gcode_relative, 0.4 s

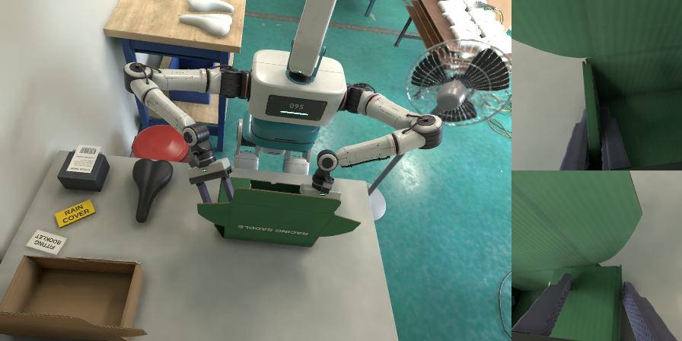R 507 -212 908, 63 41 -66, -1 -84 -54, 70. L 513 91 830, 61 -1 -79, -1 -100 0, 10. Base. Camera 952 -206 1781, -58 8 -81, -3 99 12

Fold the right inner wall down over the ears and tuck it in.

T1 G91 G1 X1.1 Y25.4 Z-32.4 A-23.5 B0.3 C-0.4 S52.4
T2 G91 G1 X0.0 Y0.0 Z0.0 A0.0 B0.0 C0.0 S8.8
